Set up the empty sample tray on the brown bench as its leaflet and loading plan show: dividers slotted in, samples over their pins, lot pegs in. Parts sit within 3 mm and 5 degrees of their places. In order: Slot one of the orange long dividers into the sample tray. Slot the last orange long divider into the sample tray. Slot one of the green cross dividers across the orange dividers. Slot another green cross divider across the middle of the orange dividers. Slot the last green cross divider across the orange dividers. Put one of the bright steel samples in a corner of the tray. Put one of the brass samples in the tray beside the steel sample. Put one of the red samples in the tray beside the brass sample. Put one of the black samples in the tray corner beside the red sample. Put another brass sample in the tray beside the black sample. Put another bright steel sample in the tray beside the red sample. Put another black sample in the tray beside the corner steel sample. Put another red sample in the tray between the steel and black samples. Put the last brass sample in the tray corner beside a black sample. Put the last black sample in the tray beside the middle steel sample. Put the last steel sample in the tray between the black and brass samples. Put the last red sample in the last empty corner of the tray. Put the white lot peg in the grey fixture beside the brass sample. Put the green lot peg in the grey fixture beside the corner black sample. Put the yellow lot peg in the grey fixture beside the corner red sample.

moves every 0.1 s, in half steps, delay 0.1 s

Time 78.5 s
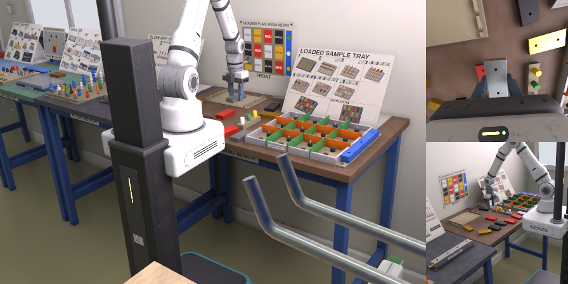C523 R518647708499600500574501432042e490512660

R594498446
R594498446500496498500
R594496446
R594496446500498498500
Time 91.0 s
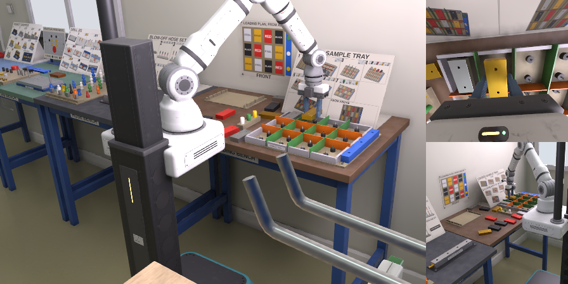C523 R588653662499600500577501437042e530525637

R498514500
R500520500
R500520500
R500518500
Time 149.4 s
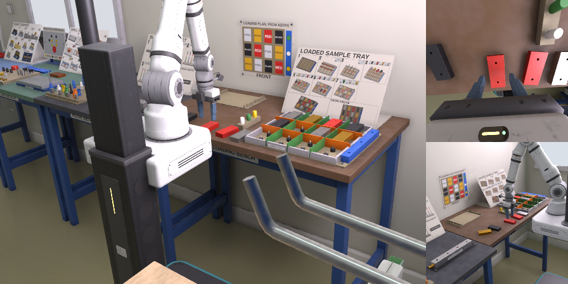C523 R483655674500600500578500437054e471509643

R500542500
R500536498
R500524498
R500512500
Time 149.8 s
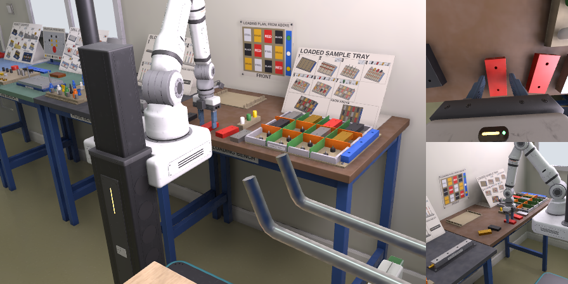C523 R483664675500600499578500438054e474514650

R500506500
hold
hold
hold
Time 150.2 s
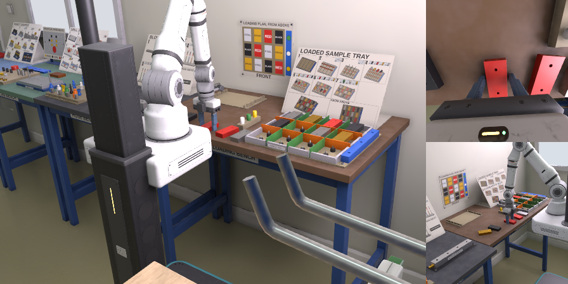C523 R484666675500600499578500438054e474516652

R500500500500500500460
R500500500500500500460
R500500500500500500460
R500498500500500500460
R500498500500500500490
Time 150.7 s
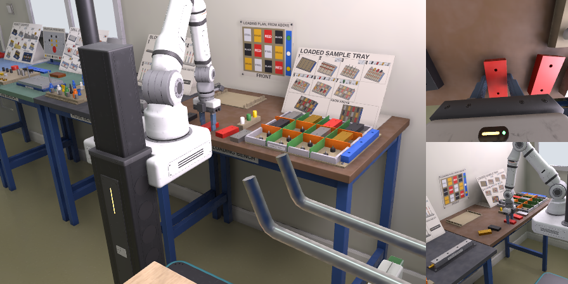C523 R484666675500600499578500438042e474516652

R500498500500500500490
R500496500500500500490
R502480498
R506460497
R523438490
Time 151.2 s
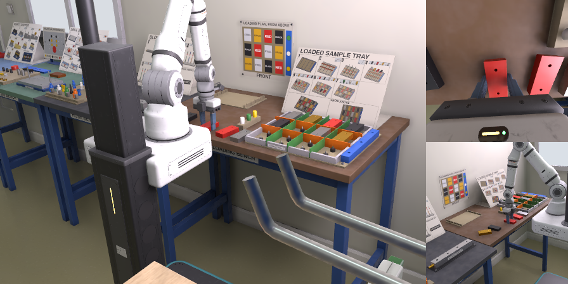C523 R484664675500600499578500438042e474515651

R545424482
R570434474500502500500
R590456468
R601476465
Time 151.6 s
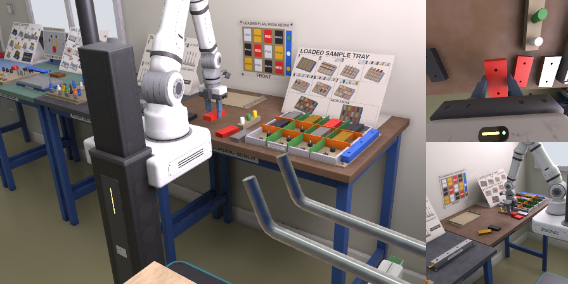C523 R493650671500600500578500438042e474506636

R605488465
R607496463
R607500463
R607500463
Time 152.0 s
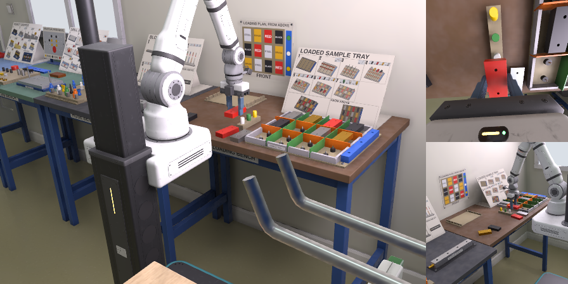C523 R515647663499600500578501437042e484506629

R607500463
R607500463
R607500463
R607500463
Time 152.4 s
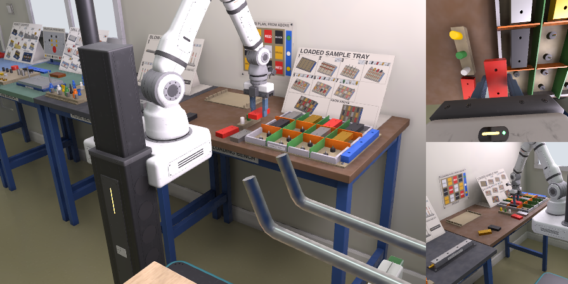C523 R538647655499600500578500437042e496509625

R607502465500502500500
R603506465
R594512468
R572518476
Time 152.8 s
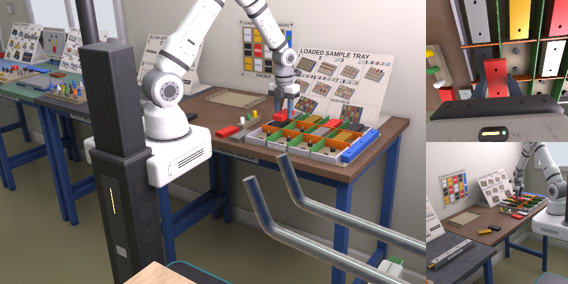C523 R558647648499600500577501437042e508515621

R549522484
R525522492
R510520497
R502512500
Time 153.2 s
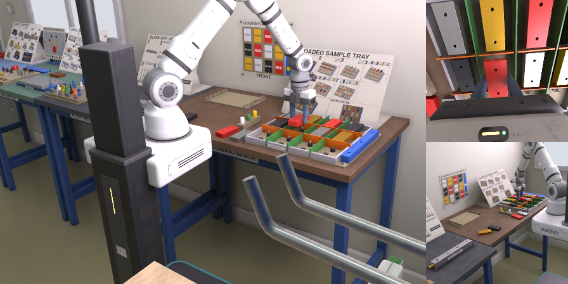C523 R572652643499600500577501437042e516521620

R500506500
hold
hold
hold
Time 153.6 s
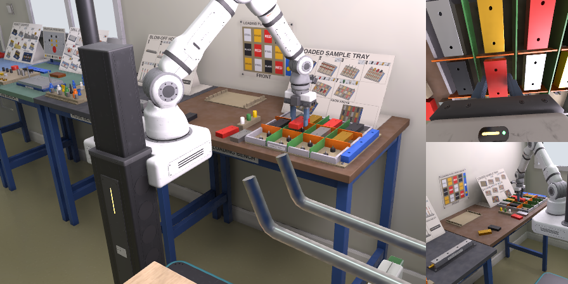C523 R572654643499600500577500437042e517523620

R498506498
R496516498
R498520498
R500520500
R500520500
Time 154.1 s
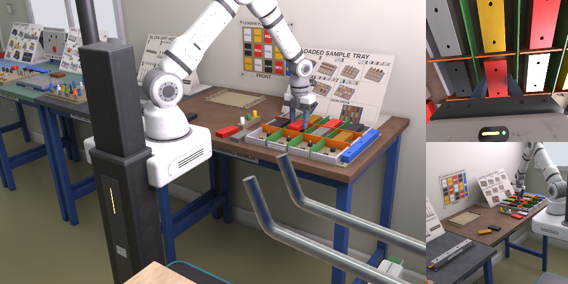C523 R572657643499600500577501437042e518524621

R500518500
R500510500
R500504500
hold
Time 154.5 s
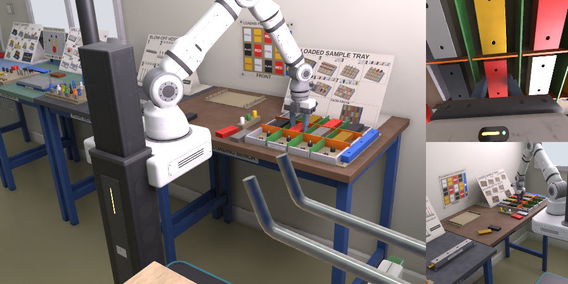C523 R572661643499600500577501437042e520526621

hold
R500498500
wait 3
R500500500500500500515
R500500500500500500512
hold
hold
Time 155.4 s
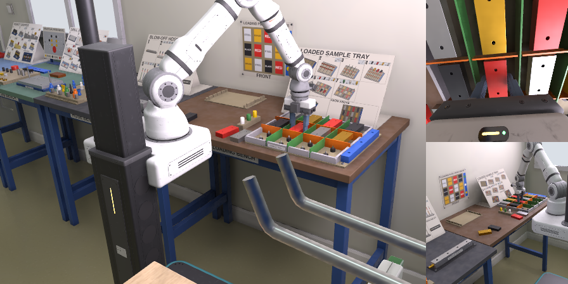C523 R572661643499600500577500437047e520526621

hold
hold
R500492500
R498476498
R492456503
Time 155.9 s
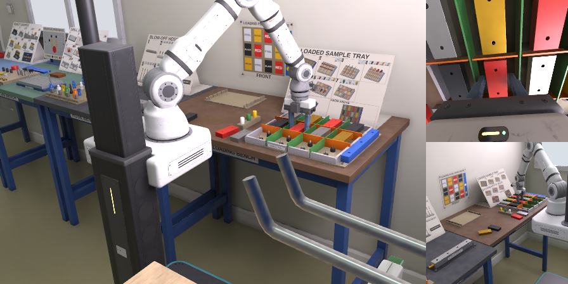C523 R572661643499600500577501437054e520526621

R477434512500498500500
R456428526500494500500
R431444540500490500500
R416466551500486500500
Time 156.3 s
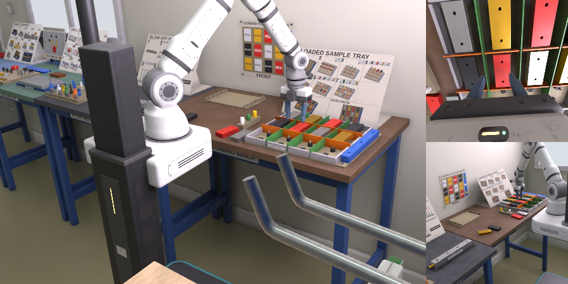C523 R567648645500600500579500438054e511518620

R409484558500482500500
R407494558500480500500
R407498556500478502500
R407500556500478502500
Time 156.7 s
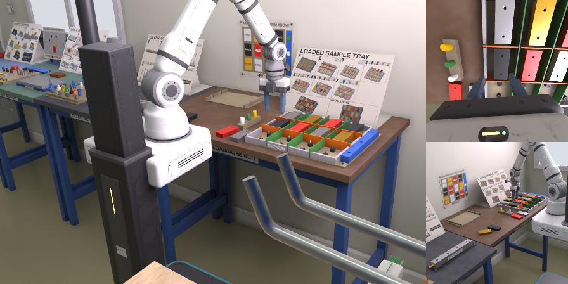C523 R550643656500600500585500447054e499511625

R407500558500478500500
R407500558500478500500
R407500558500478502500
R407500558500480502500
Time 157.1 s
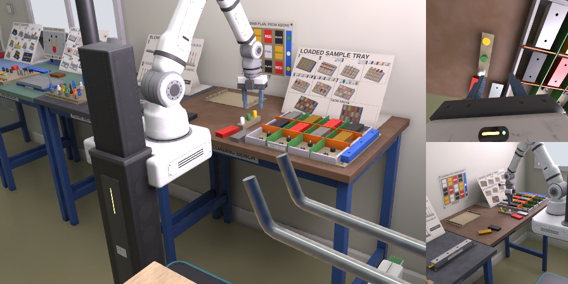C523 R528643670501600499593499463054e489508631

R407500558502480502500
R405500558502478500500
R405500558500478500500
R407500560500478502500
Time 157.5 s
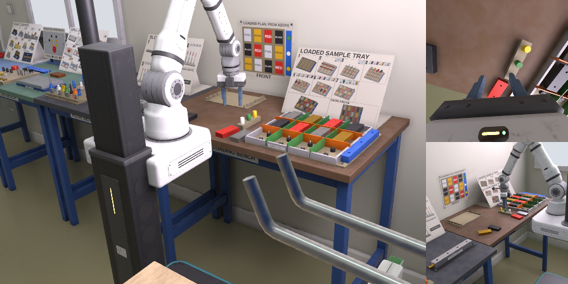C523 R508643683501600500598499478054e479508637

R407500560500478502500
R407500558502478502500
R407500558502480502500
R407500558500480502500
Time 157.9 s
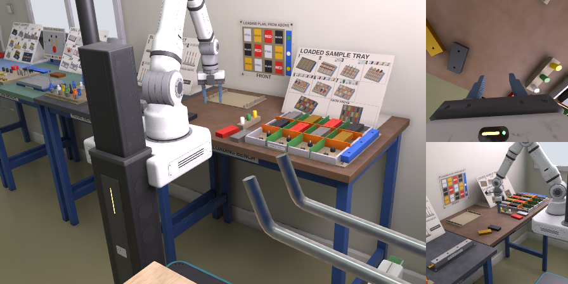C523 R490643694501600499600499493054e469509643

R407498560500478500500
R407500560500478500500
R407502560502480502500
R409510558502484502500
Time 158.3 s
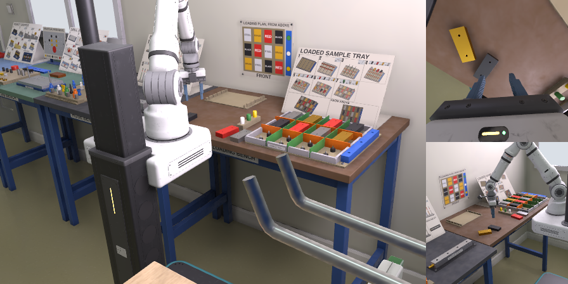C523 R467643709501600499599499511054e459511650

R414518554500488502500
R430528544500492500500
R452536530
R473536516
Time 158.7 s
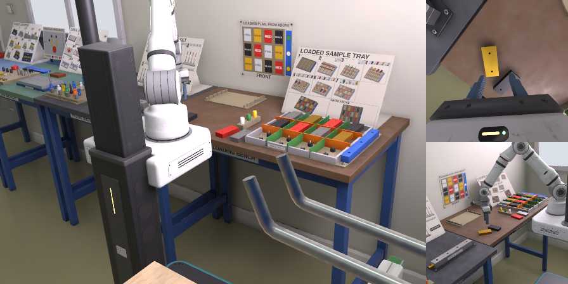C523 R449647720501600500598499520054e450517658

R491528507
R498518504
R500510500
hold
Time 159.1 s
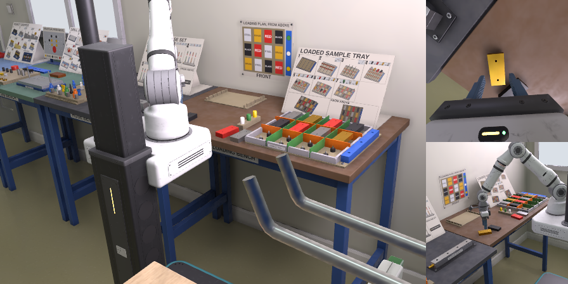C523 R445653723501600500598499520054e448522663

hold
R500500500
hold
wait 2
R500514504
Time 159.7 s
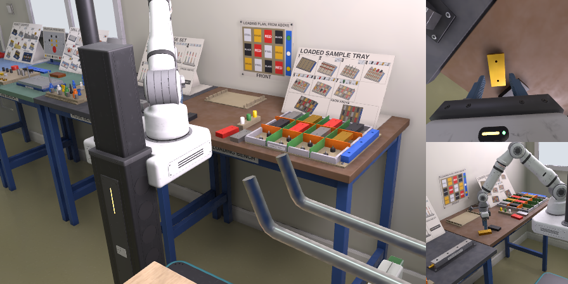C523 R445654722501600500598499520054e448522663

R501528506
R501540506
R500542502
R500534500500500502500
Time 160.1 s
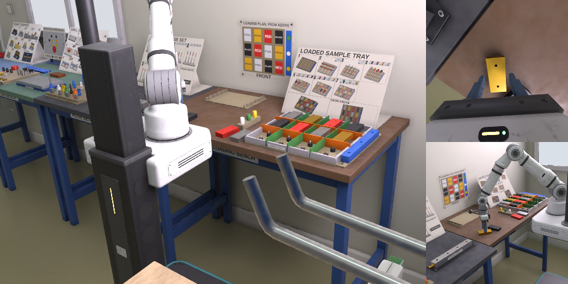C523 R445661723501600500598499520054e448525666

R500524500
R500514500
R500506500
hold
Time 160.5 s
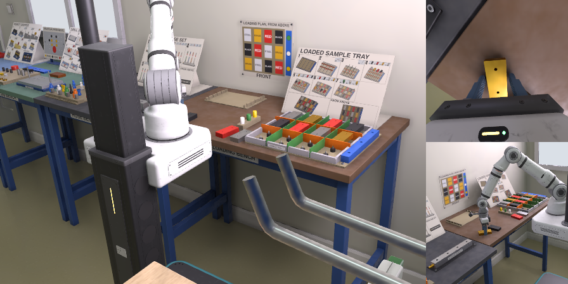C523 R445665723500600500598500520054e448529670

hold
R500500500500500500460
R500500500500500500460
R500500500500500500460
R500500498500500500460
R500500498500500500490
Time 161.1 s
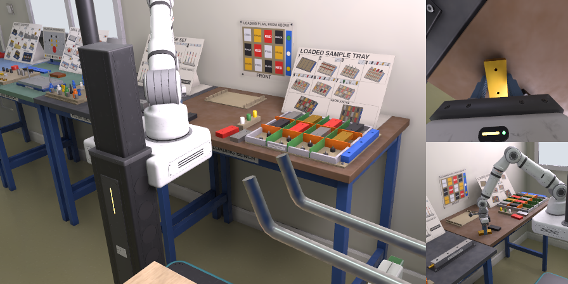C523 R445665723500600500598500520042e448529670

R500500500500500500490
R500490498500500500490
R502470498
R509444491500502500500
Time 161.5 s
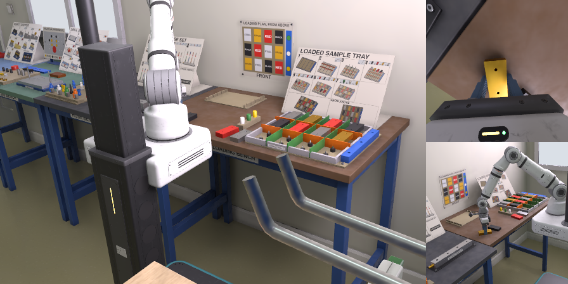C523 R446665723500600500598500520042e448529669

R524422476500506500500
R543418460500512500500
R559434445500518500500
R572458433500522500500
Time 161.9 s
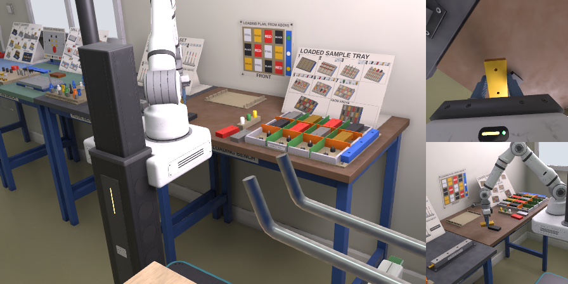C523 R452650717500600500599500514042e451519660

R578478427500524500500
R582490425500524500500
R582496423500524498500
R582498423498526498500
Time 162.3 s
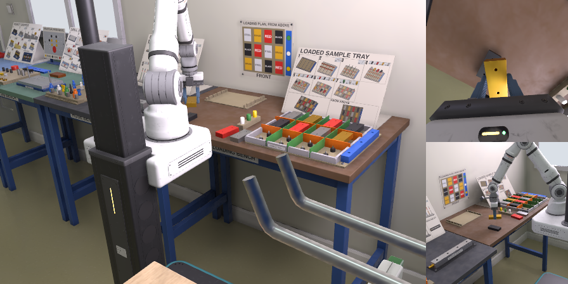C523 R469646702499600500600501497042e459511649

R582498425498526500500
R582496425500524500500
R582496425500524500500
R580496425500526498500
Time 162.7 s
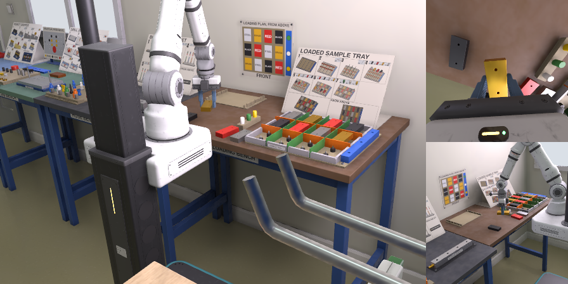C523 R487646685499600500598501478042e468507640

R582498425500526498500
R582498425500524500500
R582498425500524500500
R582498425500526498500
